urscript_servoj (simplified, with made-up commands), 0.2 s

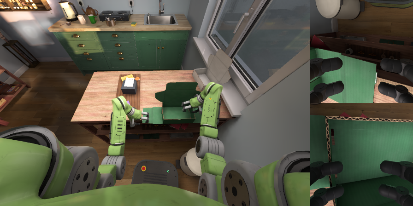R joints 10 -5 56 57 145 140 22, 523 -201 853, 4 30 -95, -17 94 29, 47, tips 19 -31 131, 18 32 130, -18 32 131, -18 -33 131. L joints 5 -15 28 102 148 147 43, 414 122 824, 5 -43 -90, -10 90 -43, 48, tips 19 32 131, 18 -32 131, -18 -32 131, -18 32 131. Torso joints 684. Base. Camera 100 8 1520, 57 5 -82, 9 -100 0
right: servoj([0.1825, -0.0827, 0.9855, 1.0000, 2.5292, 2.4408, 0.3880])
right: rq_move(161)
right: set_thumb([0.019, -0.031, 0.131])
right: set_index([0.018, 0.032, 0.130])
right: set_middle([-0.018, 0.032, 0.131])
right: set_ring([-0.018, -0.033, 0.131])
left: servoj([0.0938, -0.2579, 0.4952, 1.7773, 2.5866, 2.5636, 0.7490])
left: rq_move(158)
left: set_thumb([0.019, 0.032, 0.131])
left: set_index([0.018, -0.032, 0.131])
left: set_middle([-0.018, -0.032, 0.131])
left: set_ring([-0.018, 0.032, 0.131])
set_torso([0.684])
set_base([0.000, 0.000, 0.0000])

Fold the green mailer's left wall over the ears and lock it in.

right: servoj([0.1948, -0.0687, 0.9529, 0.9824, 2.5636, 2.4293, 0.3909])
right: rq_move(153)
right: set_thumb([0.019, -0.035, 0.133])
right: set_ring([-0.018, -0.041, 0.135])
left: servoj([0.0854, -0.2369, 0.4236, 1.7697, 2.6641, 2.4496, 0.8176])
set_torso([0.683])
set_base([0.000, 0.000, -0.0002])
